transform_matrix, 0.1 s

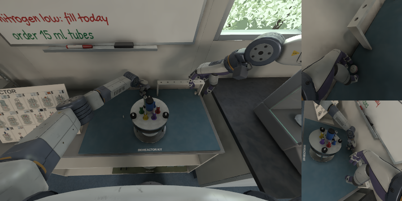R 477 -205 1096, 0 0 -100, 64 77 0, 45, tips 15 17 124, 24 77 125, 6 77 125, -10 40 66, -22 39 60. L 724 49 815, 0 0 -100, -87 49 0, 27, tips 15 -18 125, 15 -76 126, 6 -43 74, -10 -40 66, -21 -39 60. Base. Head 0 50. Camera 127 0 1434, 64 0 -77, 0 -100 0
right matrix: -0.771 0.636 0.001 0.477 0.636 0.771 -0.003 -0.205 -0.002 -0.001 -1.000 1.096; gripper: 0.045; thumb: 0.015 0.017 0.124; index: 0.024 0.077 0.125; middle: 0.006 0.077 0.125; ring: -0.010 0.040 0.066; little: -0.022 0.039 0.060
left matrix: -0.490 -0.872 0.002 0.724 -0.872 0.490 0.001 0.049 -0.002 -0.002 -1.000 0.815; gripper: 0.027; thumb: 0.015 -0.018 0.125; index: 0.015 -0.076 0.126; middle: 0.006 -0.043 0.074; ring: -0.010 -0.040 0.066; little: -0.021 -0.039 0.060
base: 0.000 0.000 0.000
head: -0.001 0.874

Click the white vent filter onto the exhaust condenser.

right matrix: -0.771 0.636 0.001 0.476 0.636 0.771 -0.003 -0.205 -0.003 -0.001 -1.000 1.096; little: -0.021 0.039 0.060
left matrix: -0.490 -0.872 0.003 0.724 -0.872 0.490 0.001 0.049 -0.003 -0.002 -1.000 0.815; gripper: 0.022; thumb: 0.015 -0.024 0.125; index: 0.015 -0.070 0.126; middle: 0.006 -0.044 0.074
